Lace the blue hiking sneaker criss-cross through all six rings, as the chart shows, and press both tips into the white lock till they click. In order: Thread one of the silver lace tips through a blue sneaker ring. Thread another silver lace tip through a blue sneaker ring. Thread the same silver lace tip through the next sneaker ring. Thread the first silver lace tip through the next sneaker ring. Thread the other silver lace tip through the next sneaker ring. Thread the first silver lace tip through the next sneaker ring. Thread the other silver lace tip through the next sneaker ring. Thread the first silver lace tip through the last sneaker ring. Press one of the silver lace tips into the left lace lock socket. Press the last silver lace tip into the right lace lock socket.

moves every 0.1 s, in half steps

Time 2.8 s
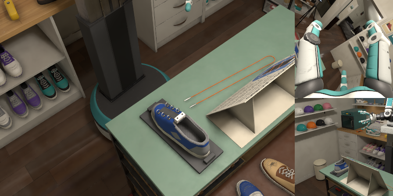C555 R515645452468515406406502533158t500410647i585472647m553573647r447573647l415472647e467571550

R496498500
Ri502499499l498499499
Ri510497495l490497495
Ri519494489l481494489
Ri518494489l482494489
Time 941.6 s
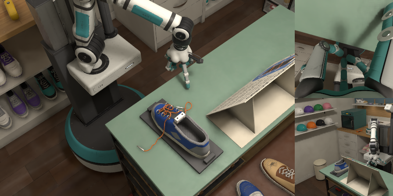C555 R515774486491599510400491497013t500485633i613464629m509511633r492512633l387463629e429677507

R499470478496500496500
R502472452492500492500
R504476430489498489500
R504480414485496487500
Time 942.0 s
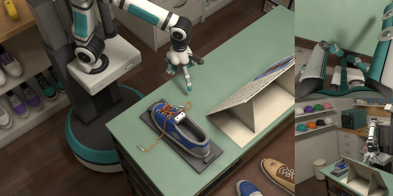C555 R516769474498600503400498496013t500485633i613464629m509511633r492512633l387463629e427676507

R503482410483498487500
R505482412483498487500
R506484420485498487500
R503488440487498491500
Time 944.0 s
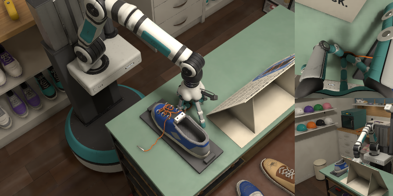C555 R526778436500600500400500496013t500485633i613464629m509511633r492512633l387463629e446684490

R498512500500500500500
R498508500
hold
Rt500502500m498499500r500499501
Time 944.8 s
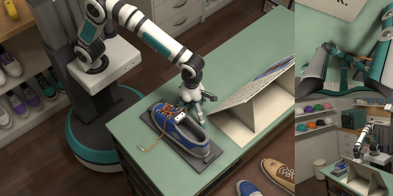C555 R526779436500600500400500496003t500491633i613464629m506507633r494508632l387463629e446684490

Rt500505500m496495501r503497501
Rt500505500m495495501r503496501
Rt500506499m494494499r504495502
Rt500502497m497498498r502499498
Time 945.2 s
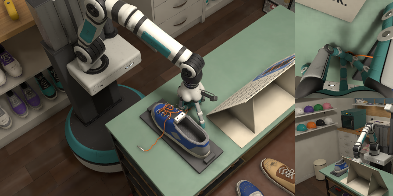C555 R526779435500600500400500496000t500494636i613464629m505505636r494506635l387463629e446684490

Rt500505495i499500501m495495497r504497496l501501501
Rt500507493i496501503m494494495r505496494l505502504
Ri494502505l507502506
Ri494502505l506502505
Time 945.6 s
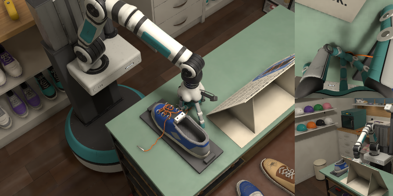C555 R526779435500600500400500496000t500494634i609465632m505505635r494506634l392465634e446684490

Ri494502505l506502505
Ri494502505l506502505
Rt500508494i494502504m493493495r505495495l506502504
R498502502t500511491i494502504m492491493r507493493l506502504
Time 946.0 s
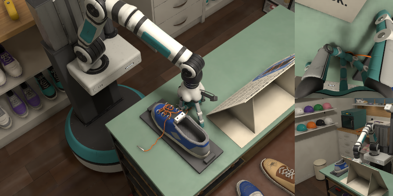C555 R526779436500600500400500496000t500494635i603467637m505505636r494506634l396466637e446684490

R496496502i494502504
R494486504i494502504m491491492r507493492l506502504
R492474504i494502504l507502504
R490466505498498498500i494502503l507502504
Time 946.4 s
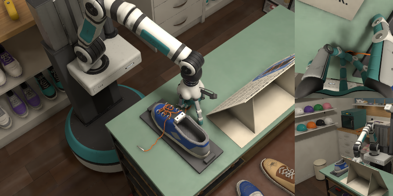C555 R525775436500600500400500496000t500494635i597469641m505504636r493505634l403469641e445683491

R490462505496496496500i495502503l506502503
R486458505492492494500i495501503l506502503
R482458505489486491500
R480458505487484491500i496501502l504501502
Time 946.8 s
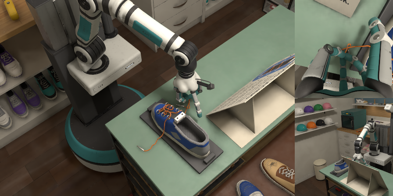C555 R523767437506600493401505487000t500494635i591470644m505504636r493505634l409471644e438680496

R482460505487486491500
R488470505490490493500
R490482503494494496500
R494490500496496498500
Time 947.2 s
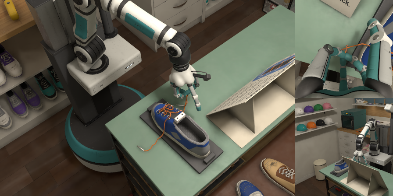C555 R521761438511599487402508480000t500494635i589471645m505504636r493505634l411471645e431678501

hold
hold
hold
hold
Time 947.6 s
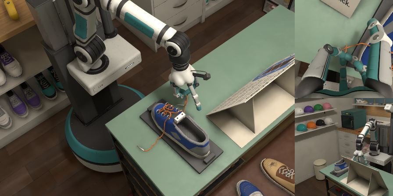C555 R521761438511598487402508480000t500494635i589471645m505504636r493505634l411471645e431677501

hold
hold
hold
hold
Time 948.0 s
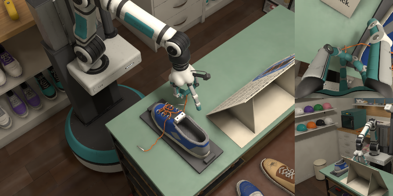C555 R521761438511598487402508480000t500494635i589471645m505504636r493505634l411471645e431677501

hold
hold
hold
hold
hold
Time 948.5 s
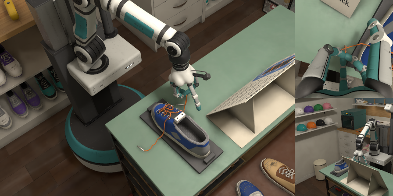C555 R521761438511598487402508480000t500494635i589471645m505504636r493505634l411471645e431677501

hold
hold
R496488500498492498500
R494476500494482498500
R492460500490470499500
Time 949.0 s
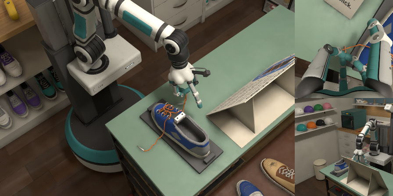C555 R520758438513598485405508470000t500494635i589471645m505504636r493505634l411471645e429677502

R490446503486460499500
R490442503484456501500
R490442501482454503500
R490442499480446505500
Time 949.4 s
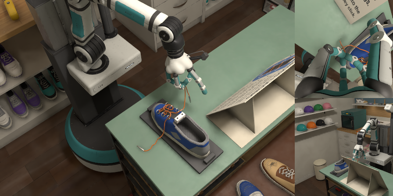C555 R519745438519596478421501438000t500494635i589471645m505504636r493505634l411471645e423676506

R490442497478436507500
R490444493477424511500
R489446491475418515500
R489446489473416519500
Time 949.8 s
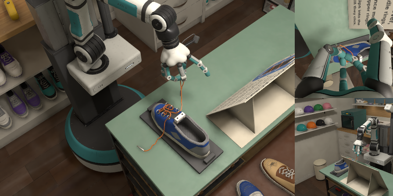C555 R517733436524593473469481407000t500494635i589471645m505504636r493505634l411471645e418675509

R489448489471414520500
R491448488469414522500
R489448487469416522500
R489454485471424522500
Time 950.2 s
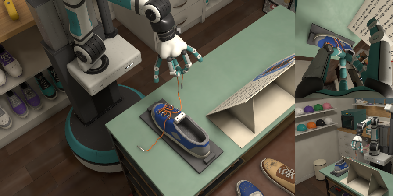C555 R516722433528591468535460415000t500494635i589471645m505504636r493505634l411471645e415675511

R487460483473432519500
R485464479473436519500
R483466475475436521500
R483468475475436521500
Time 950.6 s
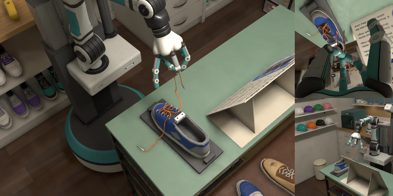C555 R513714428531589465576455453000t500494635i589471645m504504636r493505634l411471645e414675512

R483468473473438521500
R481468475475442521500
R481470473477448519500
R481474473481460513500
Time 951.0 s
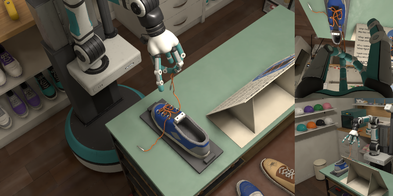C555 R509707422533587463593463497000t500494635i589471645m504504636r493505634l411471645e414675512

R479478475486474509500
R479482477490484507500
R479484477492488504500
R479484477494490502500
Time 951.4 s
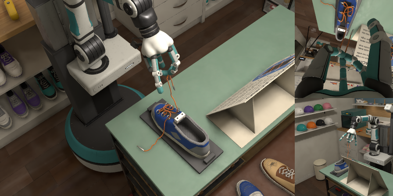C555 R506704418534586461594468510000t500494635i589471645m504504636r493505634l411471645e414675512

R479486477494490502500
R485490483496492502500
R489492489496496502500
R494494494498498500500
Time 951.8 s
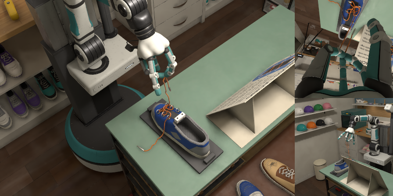C555 R503702414534585460594470517000t500494635i589471645m504504636r493505634l411471645e415675511

hold
hold
hold
hold
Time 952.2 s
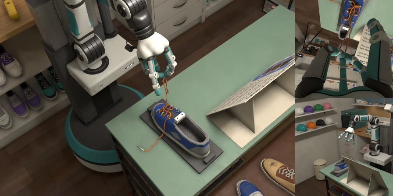C555 R503702414535585460594469517000t500494635i589471645m504504636r493505634l411471645e415675511

hold
hold
hold
hold
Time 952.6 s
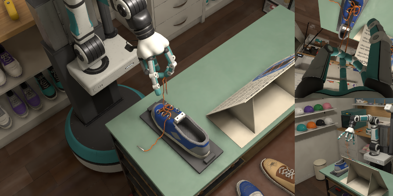C555 R503702414535585460594469517000t500494635i589471645m504504636r493505634l411471645e415675511

hold
hold
hold
hold
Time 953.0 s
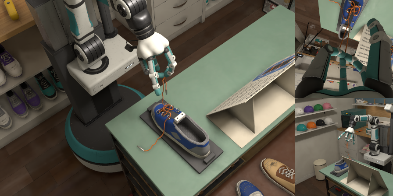C555 R503702414535585460594469517000t500494635i589471645m504504636r493505634l411471645e415675511

hold
hold
hold
hold
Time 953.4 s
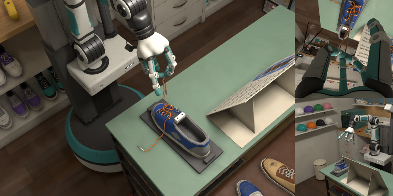C555 R503702414535585460594469517000t500494635i589471645m504504636r493505634l411471645e415675511

hold
hold
hold
hold
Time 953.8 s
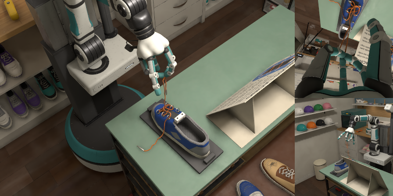C555 R503702414535585460594469517000t500494635i589471645m504504636r493505634l411471645e415675511

hold
hold
hold
hold
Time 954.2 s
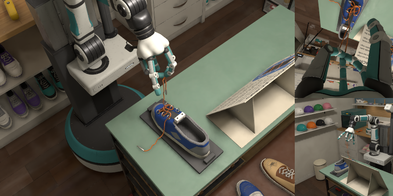C555 R503702414535585460594469517000t500494635i589471645m504504636r493505634l411471645e415675511

hold
hold
hold
R502500494500498500500
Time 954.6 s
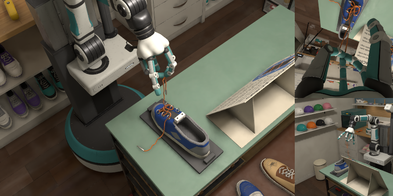C555 R503702414535585460594470517000t500494635i589471645m504504636r493505634l411471645e415675511

R507502484
R516504469498496502500
R524508461
R526508457498496502500
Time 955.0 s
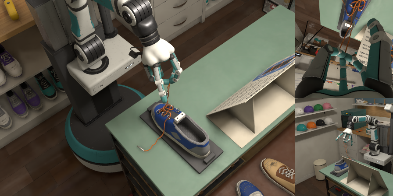C555 R506703408535585461594471520000t500494635i589471645m504504636r493505634l411471645e419676506

R526506457498494502500
R526506457496494502500
R528508455496496502500
R526510461498494502500
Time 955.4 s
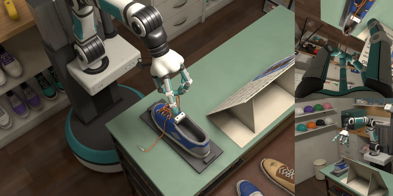C555 R514705397534585461593474525000t500494635i589471645m504504636r493505634l411471645e427677497

R520516469498492504500
R517520477498488508500
R515522483501486510500
R513522485501488510500
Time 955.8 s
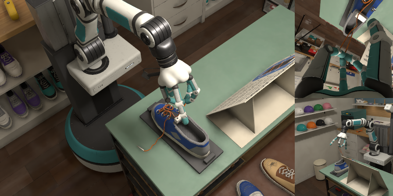C555 R518710392532588464592480533000t500494635i589471645m504504636r493505634l411471645e433680490

R511522489499488510500
R510520499497488510500
R507516510495488512500
R503510522493488516500
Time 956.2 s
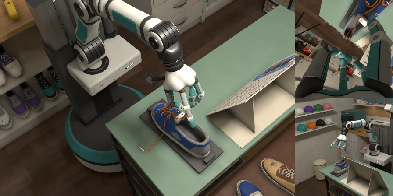C555 R520714392528589464590488541000t500494635i589471645m504504636r493505634l411471645e436681488

R500508530491488518500
R498506534491488518500
R496504532491488516500
R493504528493492514500
